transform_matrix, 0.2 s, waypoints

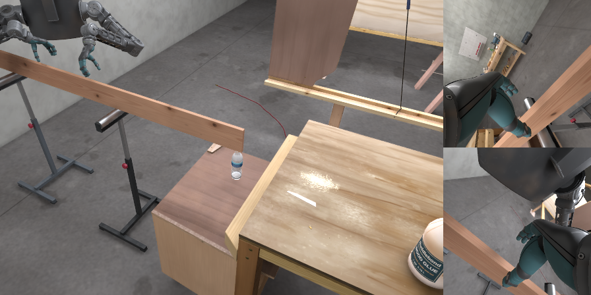R 280 -65 1197, 14 16 -98, -75 66 0, 85, tips 15 -4 124, 21 96 126, 4 98 125, -12 98 122. L 531 214 1197, 28 31 -91, -74 67 0, 80, tips 15 0 125, 21 -95 126, 4 -96 125, -13 -95 121. Base. Camera 2392 485 2079, -75 19 -63, 24 97 2
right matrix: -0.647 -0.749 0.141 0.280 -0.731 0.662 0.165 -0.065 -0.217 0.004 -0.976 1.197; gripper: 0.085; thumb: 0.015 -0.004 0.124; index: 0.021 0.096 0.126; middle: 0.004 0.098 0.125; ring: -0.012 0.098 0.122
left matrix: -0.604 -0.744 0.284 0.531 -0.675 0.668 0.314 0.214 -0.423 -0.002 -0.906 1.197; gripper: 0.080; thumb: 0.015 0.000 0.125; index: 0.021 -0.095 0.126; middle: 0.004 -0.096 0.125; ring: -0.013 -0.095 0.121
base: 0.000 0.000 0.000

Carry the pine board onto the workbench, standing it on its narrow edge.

right matrix: -0.653 -0.744 0.142 0.282 -0.726 0.668 0.164 -0.066 -0.217 0.004 -0.976 1.165; gripper: 0.065; thumb: 0.015 0.009 0.124; index: 0.021 0.086 0.126; middle: 0.004 0.086 0.125; ring: -0.012 0.086 0.122
left matrix: -0.610 -0.738 0.288 0.537 -0.670 0.674 0.311 0.210 -0.423 -0.003 -0.906 1.164; gripper: 0.064; thumb: 0.015 -0.010 0.124; index: 0.021 -0.086 0.125; middle: 0.004 -0.084 0.125; ring: -0.013 -0.083 0.121
